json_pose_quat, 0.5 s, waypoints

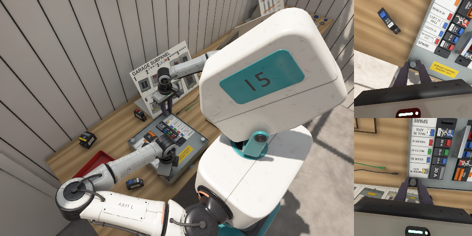R 544 -121 87, 0 0 -100, 6 100 0, 30. L 289 123 87, 1 0 -100, 52 -85 0, 30. Base. Camera 20 335 946, 42 -43 -80, -73 -69 -1
{"right": {"position": [0.544, -0.121, 0.087], "rotation": [0.001, 0.031, 1.000, 0.000], "gripper": 0.030}, "left": {"position": [0.289, 0.123, 0.087], "rotation": [0.002, 0.963, 0.271, 0.003], "gripper": 0.030}, "base": [0.000, 0.000, 0.000]}

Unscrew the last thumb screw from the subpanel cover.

{"right": {"position": [0.544, -0.121, 0.086], "rotation": [0.001, 0.583, 0.812, 0.000]}, "left": {"rotation": [0.000, 0.951, -0.311, 0.002]}}
